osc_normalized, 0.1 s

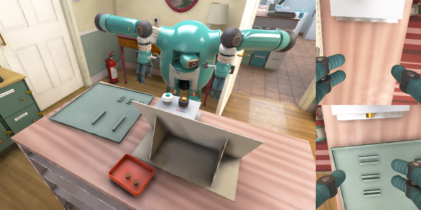R 423 -169 1044, 0 0 -100, 98 -18 0, 57, tips 0 -38 145, 12 37 146, -12 37 146. L 488 180 1052, 0 -1 -100, -98 18 0, 57, tips 0 38 145, 12 -37 146, -12 -37 146. Base. Camera 1174 78 1460, -78 -19 -60, -24 97 1

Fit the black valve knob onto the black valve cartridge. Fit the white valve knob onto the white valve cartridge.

[-0.004, -0.008, 0.006, 0.000, 0.000, 0.000, 0.09, 0.000, 0.000, 0.000, 0.000, 0.000, 0.000, 0.000, 0.000, 0.000, 0.000, 0.000, 0.000, 0.000, 0.000, 0.000, 0.09, 0.000, 0.000, 0.000, 0.000, 0.000, 0.000, 0.000, 0.000, 0.000, 0.000, 0.000, 0.000]
